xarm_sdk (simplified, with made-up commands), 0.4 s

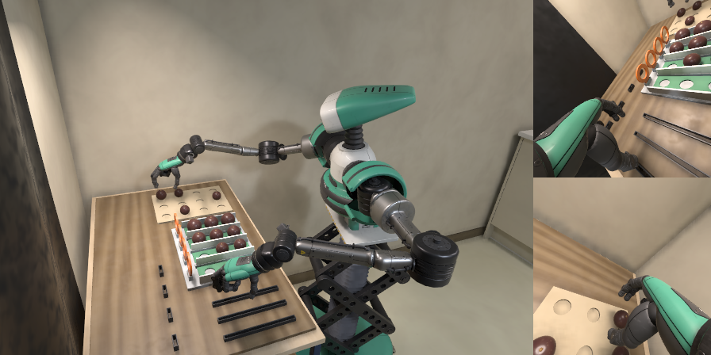R 723 -254 960, 16 0 -99, 99 -2 16, 60, tips 15 9 124, 24 84 125, 7 84 125, -10 40 66, -21 39 59. L 465 379 977, 9 -3 -100, -94 34 -10, 71, tips 14 -4 125, 24 -90 126, 7 -89 125, -10 -40 66, -21 -39 59. Base. Camera 501 1096 1681, -13 -88 -45, -99 12 4
right.set_servo_cartesian([723.2, -254.3, 960.0, 170.7, -0.3, 89.2])
right.set_gripper_position(527)
right.move_thumb(14.6, 9.5, 124.2)
right.move_index(24.0, 84.2, 125.2)
right.move_middle(6.7, 83.9, 125.2)
right.move_ring(-9.8, 40.1, 65.6)
right.move_little(-21.3, 38.6, 59.3)
left.set_servo_cartesian([464.5, 378.6, 977.4, -174.3, 0.2, -109.7])
left.set_gripper_position(627)
left.move_thumb(14.5, -3.7, 124.7)
left.move_index(24.1, -89.6, 125.7)
left.move_middle(6.7, -89.5, 125.1)
left.move_ring(-9.6, -39.9, 65.7)
left.move_little(-21.4, -39.0, 59.3)
base.move(0.0, 0.0, 0.0)

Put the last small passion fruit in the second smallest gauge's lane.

right.set_servo_cartesian([754.2, -301.7, 948.1, 170.2, -0.2, 87.7])
right.set_gripper_position(526)
right.move_index(23.9, 83.8, 125.2)
right.move_middle(6.7, 84.1, 125.2)
right.move_ring(-9.8, 40.1, 65.8)
right.move_little(-21.1, 38.6, 59.3)
left.set_servo_cartesian([464.6, 378.5, 978.0, -174.3, 0.2, -109.7])
left.move_thumb(14.7, -3.4, 124.5)
left.move_index(24.0, -89.7, 125.7)
left.move_middle(6.6, -89.5, 125.1)
left.move_ring(-9.7, -40.1, 65.0)
left.move_little(-20.8, -39.1, 58.4)
base.move(-0.1, -0.1, 0.0)
